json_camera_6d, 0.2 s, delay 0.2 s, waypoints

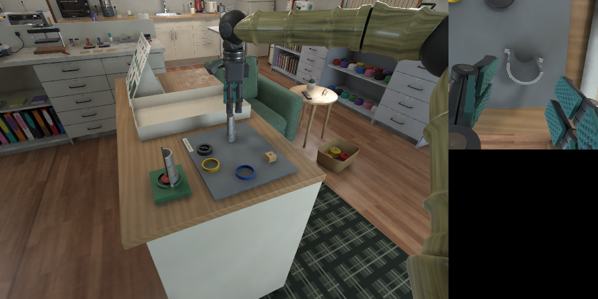R 28 -157 755, 0 80 60, -12 -60 79, 66. Camera 476, 0 -80 -60
{"arm": {"position": [0.028, -0.157, 0.755], "rotation": [-0.993, 0.070, -0.094, -0.117, -0.596, 0.795], "gripper": 0.066}}

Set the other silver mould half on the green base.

{"arm": {"position": [0.030, -0.150, 0.761], "rotation": [-0.993, 0.067, -0.097, -0.118, -0.594, 0.796], "gripper": 0.059}}
